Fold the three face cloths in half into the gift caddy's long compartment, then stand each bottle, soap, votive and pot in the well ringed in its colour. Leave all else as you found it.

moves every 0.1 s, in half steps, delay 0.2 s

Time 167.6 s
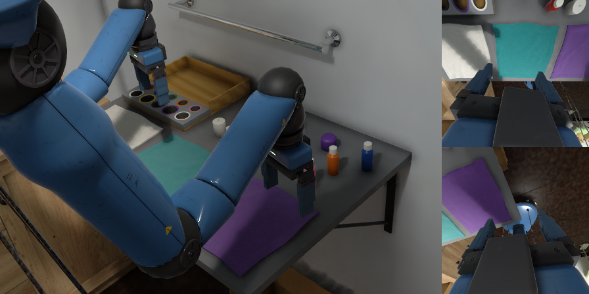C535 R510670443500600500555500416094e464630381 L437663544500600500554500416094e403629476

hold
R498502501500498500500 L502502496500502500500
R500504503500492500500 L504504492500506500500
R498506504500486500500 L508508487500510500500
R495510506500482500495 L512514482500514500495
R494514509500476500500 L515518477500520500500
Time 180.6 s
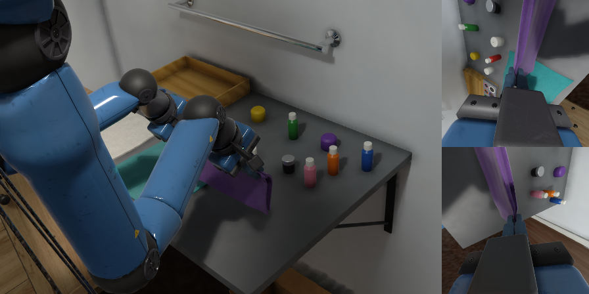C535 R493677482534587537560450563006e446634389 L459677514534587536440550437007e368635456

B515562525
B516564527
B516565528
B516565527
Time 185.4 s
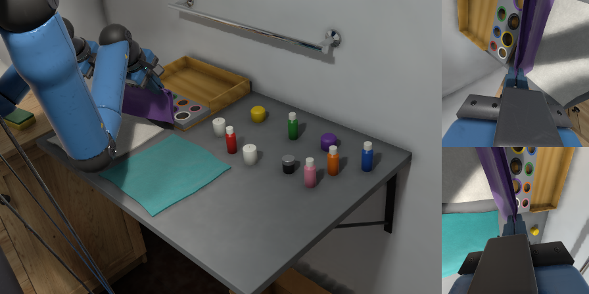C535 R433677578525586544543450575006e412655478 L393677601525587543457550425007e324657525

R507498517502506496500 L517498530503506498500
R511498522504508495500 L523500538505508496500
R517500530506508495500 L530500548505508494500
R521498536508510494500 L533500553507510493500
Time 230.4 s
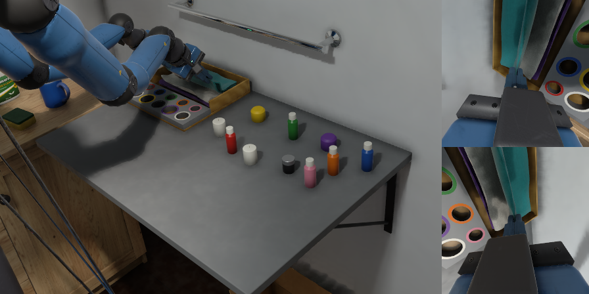C535 R464695616544580542557439555004e422638513 L431695650543580542443561445004e355646562

R491516491 L491518491
R494512495 L494514495
R498510497 L495508496
L499504498
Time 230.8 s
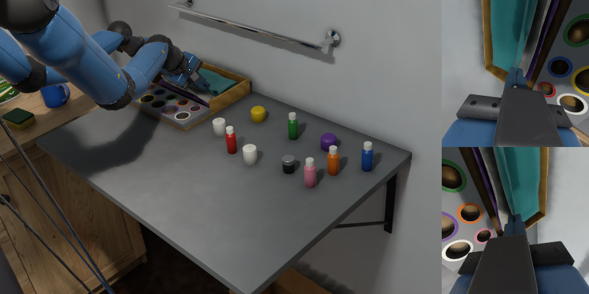C535 R462699614543580542557440556004e421639512 L429699648543580542442560445004e354647561

R499502498
hold
hold
R503496500500500500518 L501496502500500500518
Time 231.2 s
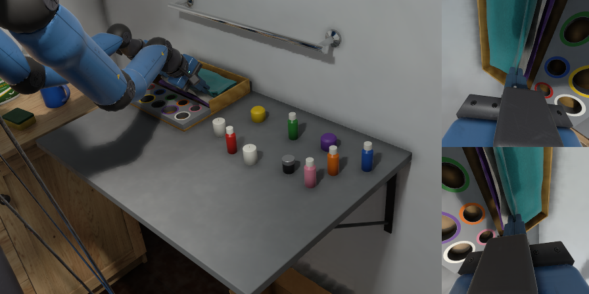C535 R462700614543580542557440555004e421639512 L429700648543580542442560445004e354648561

R504494502 L502494503
R502496503
hold
hold
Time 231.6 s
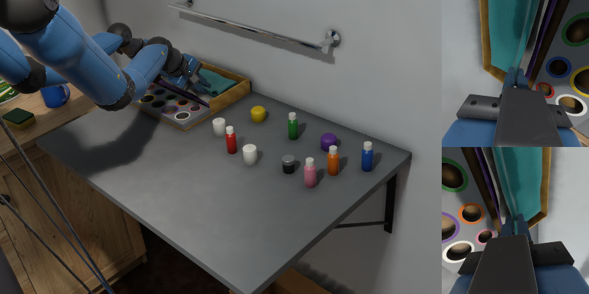C535 R462700614544580542557440555022e421639512 L429700648543580542443560445022e354647561

hold
hold
R498494497 L498494497
R493488493 L494488495
R487482489 L489482491
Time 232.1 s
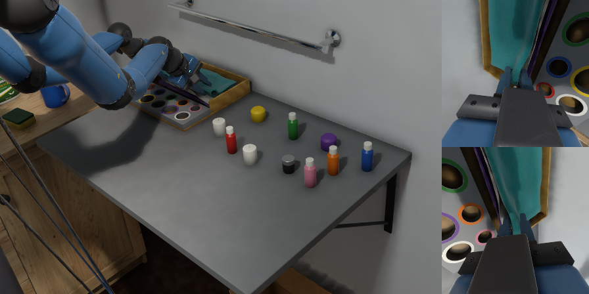C535 R462699614543580542557440555022e421639512 L429699648543580542442560445022e354647561

R483478487 L486478488
R482472486 L484474485
R485470483500502500500 L484470482
R495468476504512505500 L488468477494494499500
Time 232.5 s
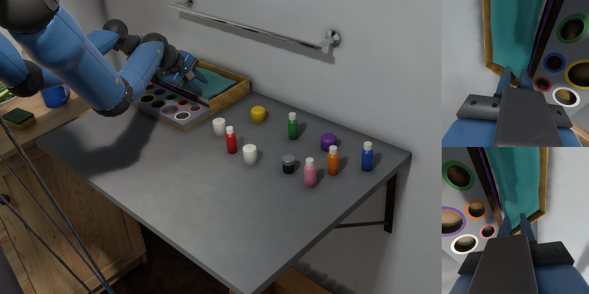C535 R459694611543580542557440555022e419642508 L426694645543580542442560445022e352649558

R505468469507522507503 L494468472492490499503
R519468454510528510500 L502468459488488501500
R531468438511530512505 L510468446487486499505
R541468423511532512500 L518468435487484499500
